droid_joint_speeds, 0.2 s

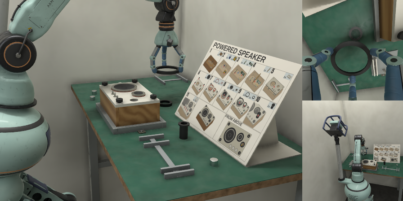R joints -9 25 87 -2 58 -126, 520 78 136, 1 0 -100, -72 70 -1, 97, tips 0 -60 147, 47 28 147, -47 27 147. Torso joints 209. Base. Camera -30 -1246 481, 33 89 -32, 94 -34 0

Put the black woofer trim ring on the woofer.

[0.17, -0.69, 1.09, 0.04, -0.41, -0.02, 0.42, 0.000, 0.000, 0.000, 0.000, 0.000, 0.000, 0.000, 0.000, 0.000, 0.000, 0.000, 0.000, 0.00]
